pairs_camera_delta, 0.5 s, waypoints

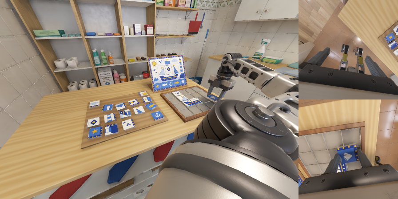R 385 -17 591, -1 81 58, 46 52 -72, 54. L -354 115 91, 0 81 58, 62 -46 64, 110. Base. Head -52 36. Camera 392, 0 -81 -58

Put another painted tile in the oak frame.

R: position x=+43 y=+10 z=+6 rotation rx=+0.1 ry=+4.9 rz=+2.7 grip=-9 | L: position x=+0 y=+0 z=+0
